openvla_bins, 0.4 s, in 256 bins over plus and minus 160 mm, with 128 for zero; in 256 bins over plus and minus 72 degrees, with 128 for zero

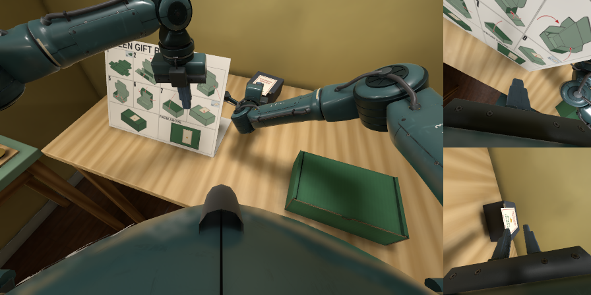R 126 -203 681, 30 -61 73, 6 -75 -66, 26. L -90 -114 499, -1 62 78, 100 1 0, 0. Base. Head 0 52. Camera 526, 0 -62 -79

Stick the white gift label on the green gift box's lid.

135 121 164 128 128 128 60 128 128 128 128 128 128 0 128 128 128 128 128
